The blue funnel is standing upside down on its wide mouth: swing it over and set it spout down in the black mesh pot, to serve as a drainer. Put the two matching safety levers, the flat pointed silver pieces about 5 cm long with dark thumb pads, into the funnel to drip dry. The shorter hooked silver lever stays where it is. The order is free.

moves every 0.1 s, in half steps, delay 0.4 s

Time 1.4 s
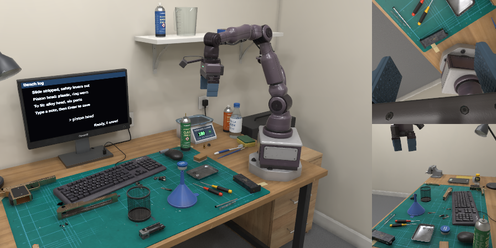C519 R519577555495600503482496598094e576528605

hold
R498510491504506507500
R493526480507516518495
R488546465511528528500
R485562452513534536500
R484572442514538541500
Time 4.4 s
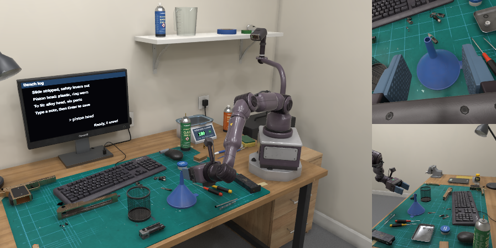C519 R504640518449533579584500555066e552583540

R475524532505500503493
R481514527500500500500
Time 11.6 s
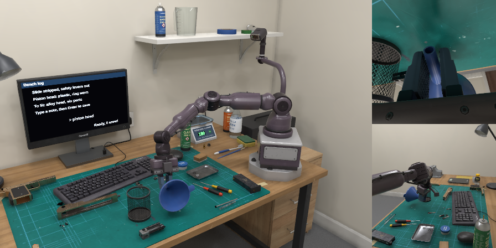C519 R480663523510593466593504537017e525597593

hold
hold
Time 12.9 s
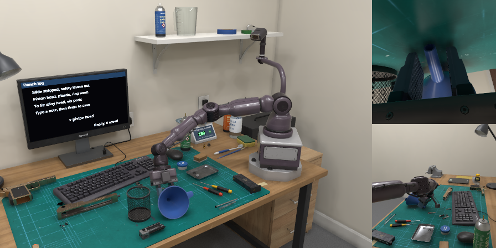C519 R481673523517587454594500535032e525608593

R505428509501508504500
R513420500508520512500e503420540
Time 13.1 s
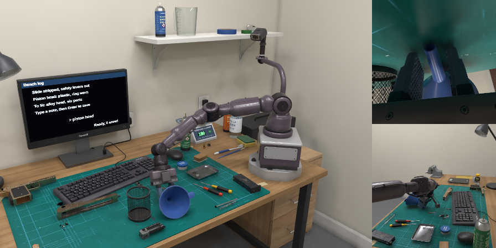C519 R481673523517587454594500535032e525607593

R523422490511534522503e510396531
R532434483514542528500e520380504
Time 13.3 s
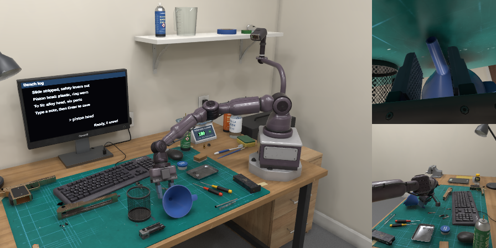C519 R480670524517587454594500535035e525605595

R536448480514544528500
R536458474515544527500
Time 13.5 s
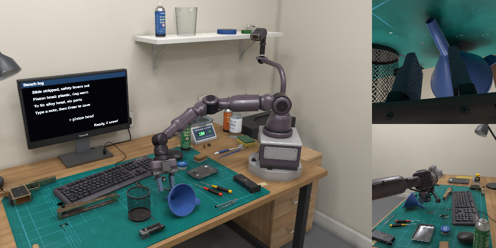C519 R481662525514588454595502532035e525599599

R536466474515546527500
R536472474515548529500
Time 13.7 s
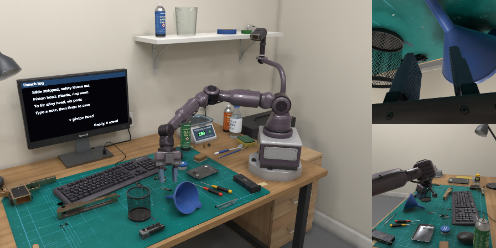C519 R483653524501590457598509520038e526588603

R534478476515548529503e555442408
R533484477515548529500e543474415
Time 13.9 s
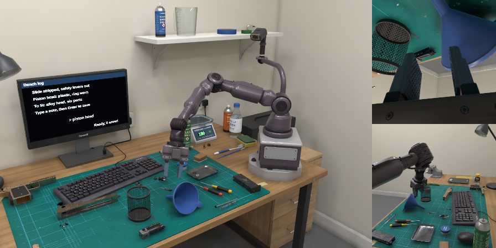C519 R487647522484592463598519505038e529574600

R529492478514546528500
R520502483510536523500
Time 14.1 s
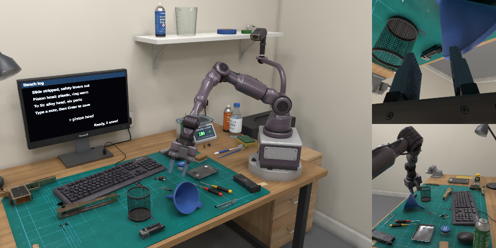C519 R491643519469591473595529490038e535562591

R511512491506524516500
R505510496504512507500
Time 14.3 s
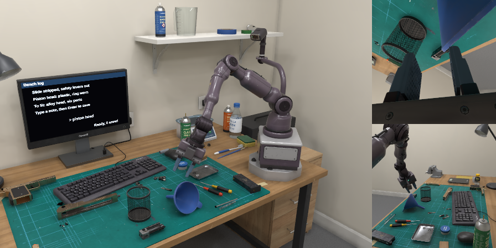C519 R495641516455588485588541476041e541555580

hold
hold
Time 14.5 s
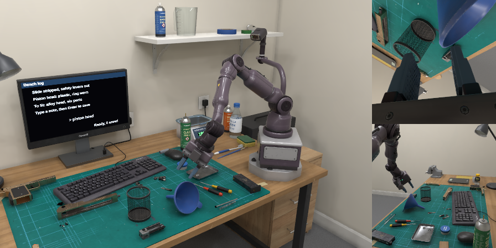C519 R498640514444583498578552464041e545554571

hold
R486522496500498500493
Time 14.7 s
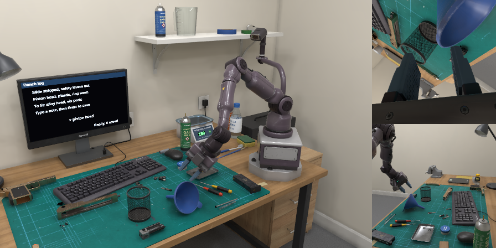C519 R499641513439579506570558458041e546556566

R474542494
R470546496500498500500
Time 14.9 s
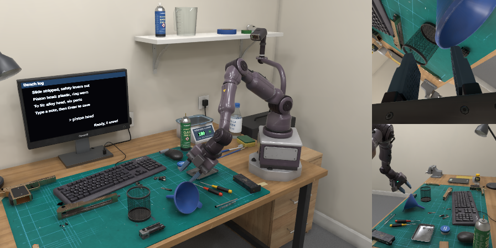C519 R499641513438578508569559458041e546556565

R470540499500498500494
R476530500
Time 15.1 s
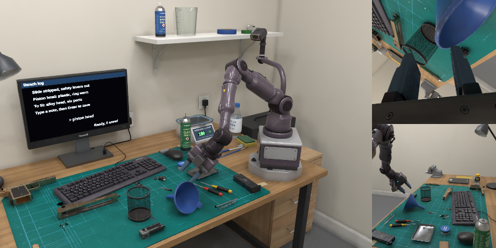C519 R499642512438578507569559458041e546556565

R483522502
hold
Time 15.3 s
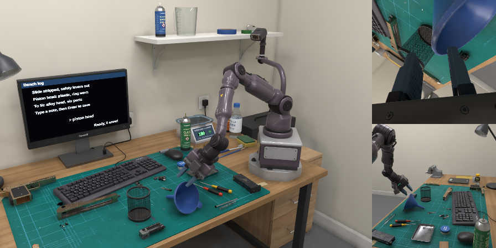C519 R496647512438578507569559458034e544560564

R497502500
R500500500
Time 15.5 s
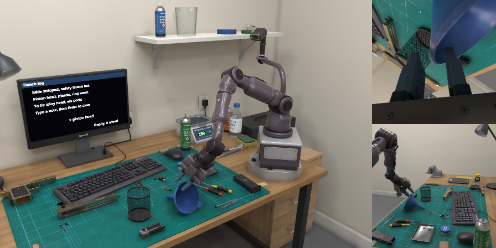C519 R493651512438578507570559459028e542564563

R500500500500500500493
hold
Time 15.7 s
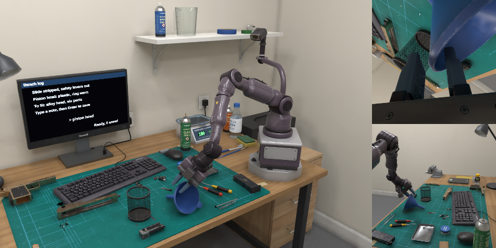C519 R491653512438578507570559459028e541566562

R500500500500500500493
hold
R500500500500500500495
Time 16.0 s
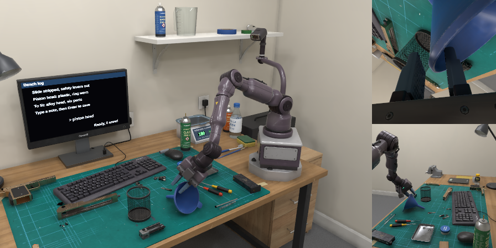C519 R491653512438578507570559459028e541566562

hold
R500500500500500500496
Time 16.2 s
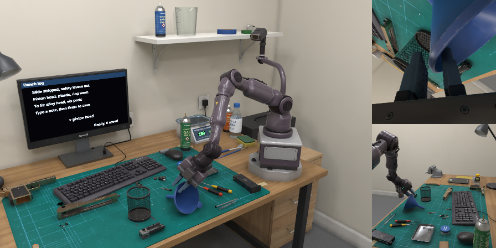C519 R491653512438578507570559459021e541566562

hold
hold
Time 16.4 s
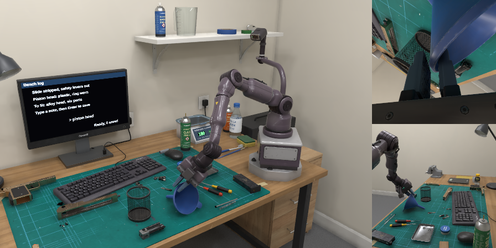C519 R491653512438578507570559459014e541566562

hold
R500476500
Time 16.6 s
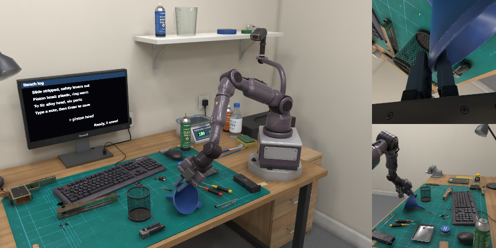C519 R491653512438578507570559459011e541566562

R496448501497502500500
R486422502489508496500
R476410502479512491500
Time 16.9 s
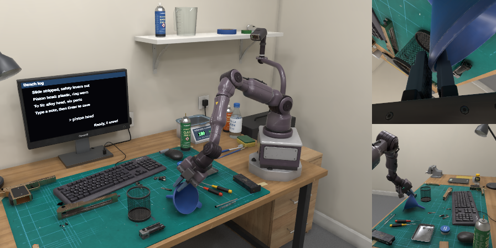C519 R491653512438578507570559459010e541566562

R467412502470518489500e496470551
R460426503463526487500
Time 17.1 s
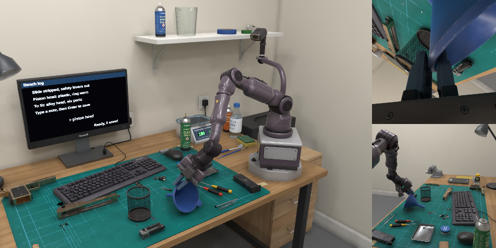C519 R491650512438578506570559459010e542565563

R459440504459528486500
R460450503457528484500
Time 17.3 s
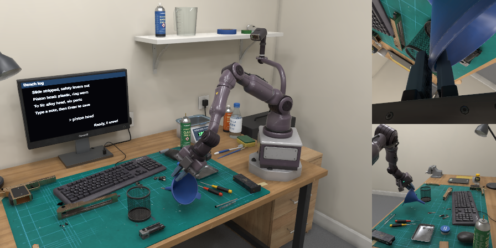C519 R489641512440580504569555453010e543560566

R457458502457528484500
R454466502457528487500
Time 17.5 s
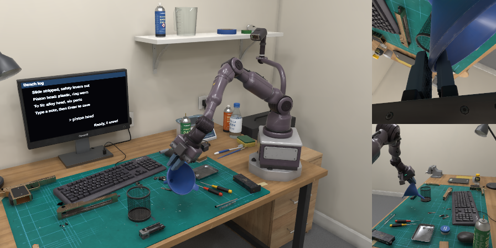C519 R485631513444583499567545441010e543557571

R454472502457528487500
R454476502456528485500
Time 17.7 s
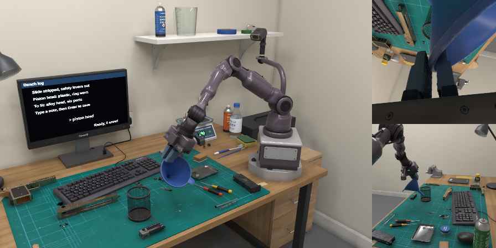C519 R481625513448585491562530428010e542556576

R453482504456528485500
R450488503456528485500
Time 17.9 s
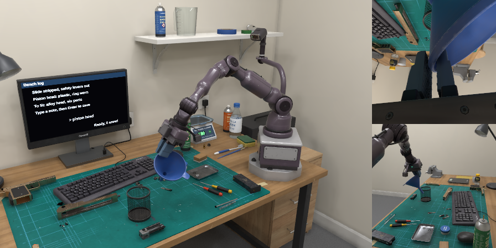C519 R476621513452586482555514418010e540556580

R447498503457528484500
R447508503459526486500
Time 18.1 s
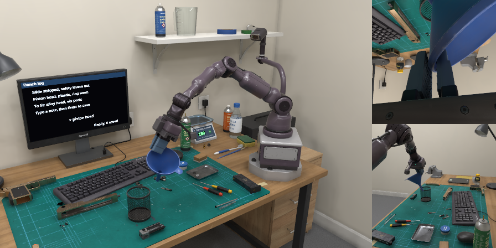C519 R471618513454585473546497411010e538557583

R456518504470520489500
R464524507482512494500
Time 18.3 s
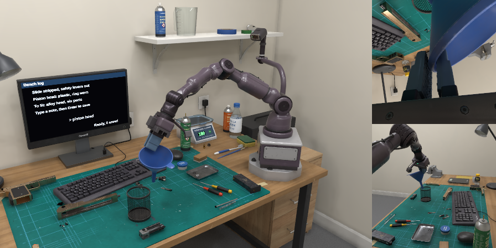C519 R465616514455582464536480409010e536560586

R480516501
hold
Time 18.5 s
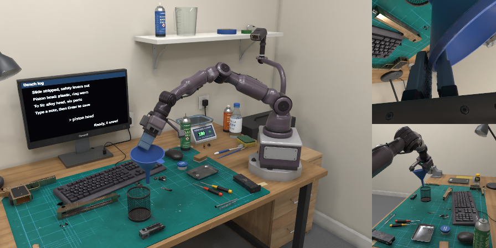C519 R460616514456578456524463410010e534564588

hold
hold
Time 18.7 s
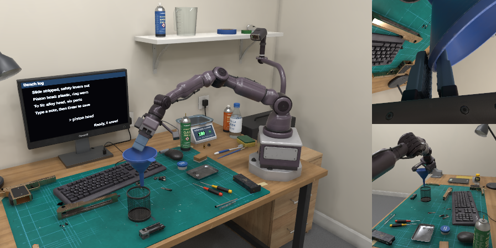C519 R455618515456575451517453413010e531569589

R500528500
R500560500e490528503
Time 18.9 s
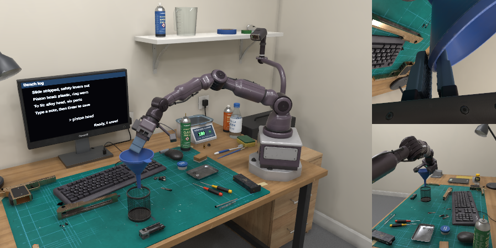C519 R453620515455574450516451414010e530572589

R500582500e487540500
R500588500e487542498
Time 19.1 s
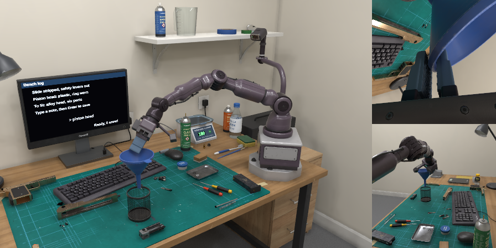C519 R453620515455574450516452414010e530572589

R502576499
R501556502
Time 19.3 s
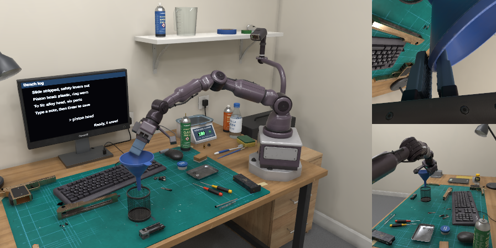C519 R453622515455574450516452414010e530573589

R500536503
R500522500500500500517
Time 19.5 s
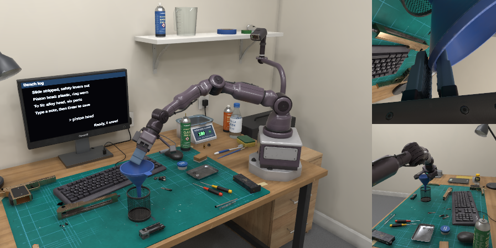C519 R453633515455574450516452414010e528577589

R502510499
hold
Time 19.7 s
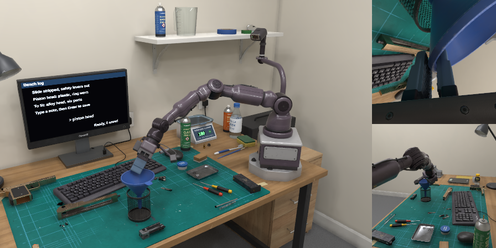C519 R453641515455574450516452414010e527581588

R500500500
hold
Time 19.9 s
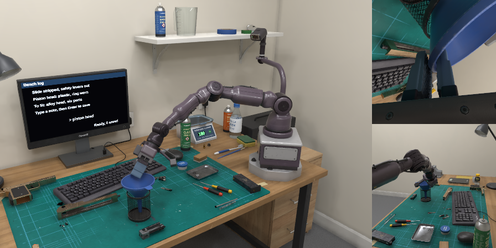C519 R453645515455574450516452414011e527583588

hold
R515474514
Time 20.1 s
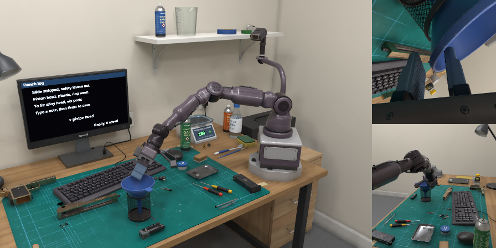C519 R453645515455574450516452414027e527584588

R529452531503496500500
R538450541517476504500
R544460539533452508500
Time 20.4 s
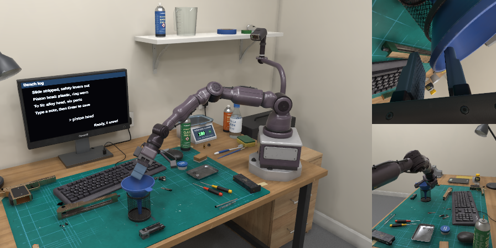C519 R453646515455574450516452414027e527584588

R540474534543438510500
R535486531547434512500
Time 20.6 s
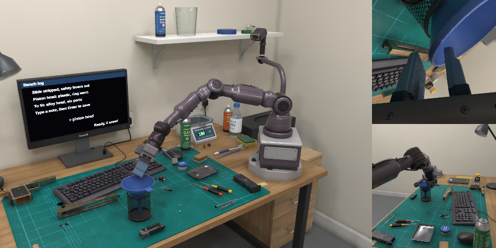C519 R456642517455574450516452414027e527581589

R532494528549432511500
R529498525549432511500e499502496
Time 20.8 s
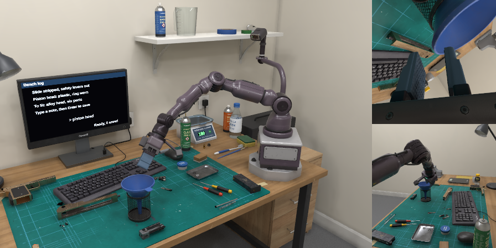C519 R460637521460577451528460413027e529575595

R525504523547432512500
R522506523547432512503
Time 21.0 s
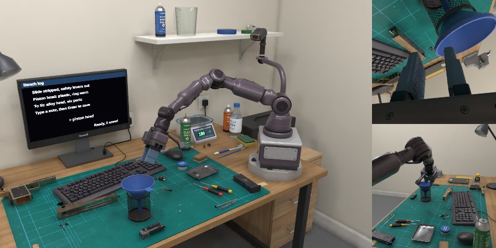C519 R464634525467584456550476417027e530573598

R523506520549432511500
R521510521548432509500
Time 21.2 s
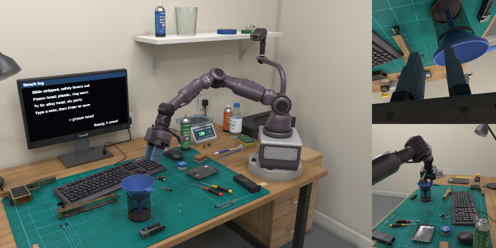C519 R468634528474590465571493429027e530572599

R520512520546432511500
R517512520547432512500
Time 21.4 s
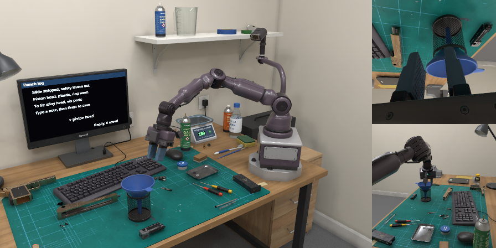C519 R470634530477594475586508450027e530572598

R517514520547432512500e505490485
R517518520547434512503e505492488
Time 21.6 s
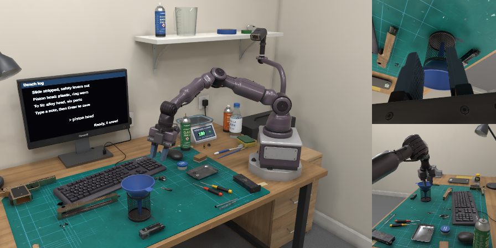C519 R473635533478597487595518476030e530571596

R516520518547434512500e507490486
R514522517547432512500e507488486
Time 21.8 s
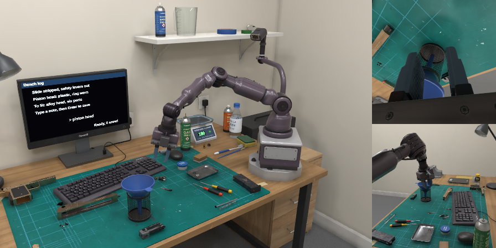C519 R475636535476597498597524505030e531569593

R516526518546432511500
R517534517543438510506
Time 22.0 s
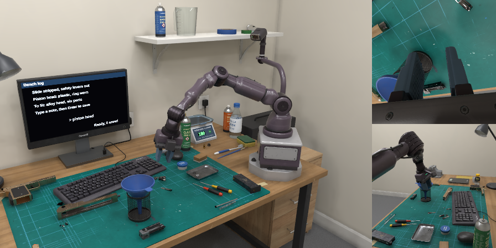C519 R477638537471595509591524534031e531568592

R521558521533454508500
R524580524521470506500e489526494
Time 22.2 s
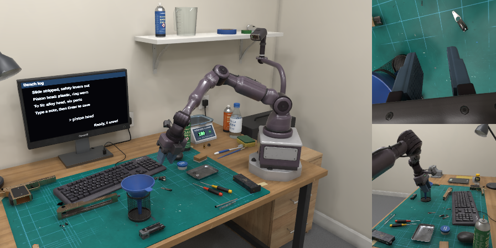C519 R478640539463591518577520560033e532567590

R512580524510486502500
R500564516
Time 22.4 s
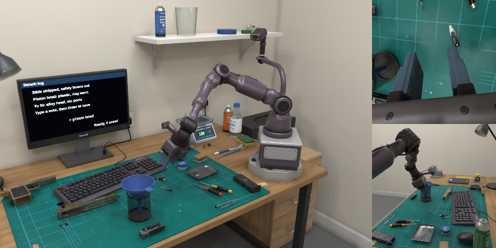C519 R480644541454586523559510580039e533566589

R495534507
R498510501
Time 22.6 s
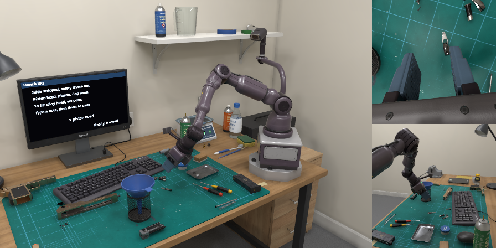C519 R483651544448582525545502589039e533566587

hold
hold
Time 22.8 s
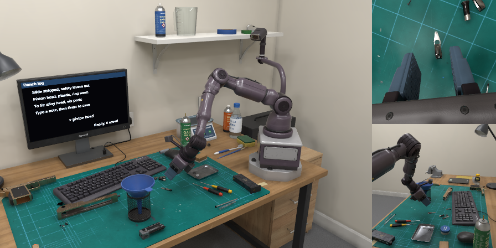C519 R483659546446581525541500591039e531570587

R493512504500502500487
R482524507500504500500
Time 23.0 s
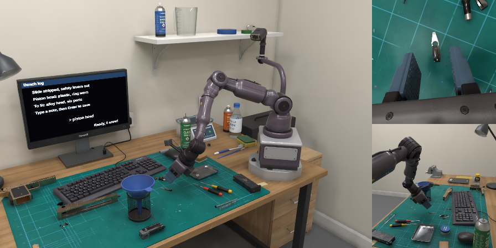C519 R483662546446581525542500591039e530572586

R478534508500504500500
R481540509
R487536506
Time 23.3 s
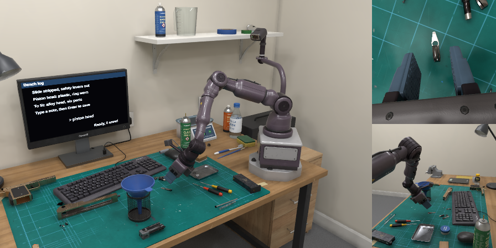C519 R483662546447581525542500591039e530573586

R493526504
R496516501
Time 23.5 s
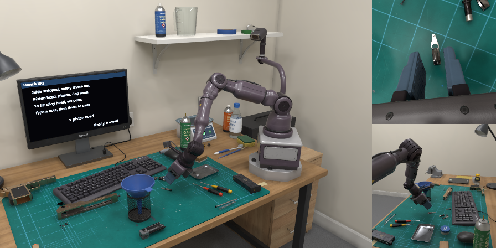C519 R481665547447581525543500590026e529575586

R497510500
R498506501
